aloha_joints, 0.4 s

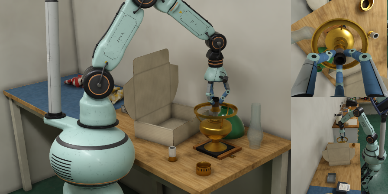R joints 39 22 105 5 48 -159, 367 -297 1011, 0 0 -100, -45 90 0, 25, tips 0 -19 146, 18 11 146, -19 11 146. Torso joints 298. Base. Camera -1085 -1191 1592, 71 63 -31, 65 -76 -5
[0.679, 0.379, 1.834, 0.093, 0.843, -2.770, 0.18, 0.000, -0.019, 0.146, 0.018, 0.011, 0.146, -0.019, 0.011, 0.146, 0.298, 0.000, 0.000, 0.000]

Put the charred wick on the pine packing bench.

[0.786, 0.288, 1.782, 0.093, 0.991, -2.718, 0.07, 0.000, -0.010, 0.143, 0.007, 0.004, 0.141, -0.008, 0.004, 0.141, 0.298, 0.000, 0.000, 0.000]
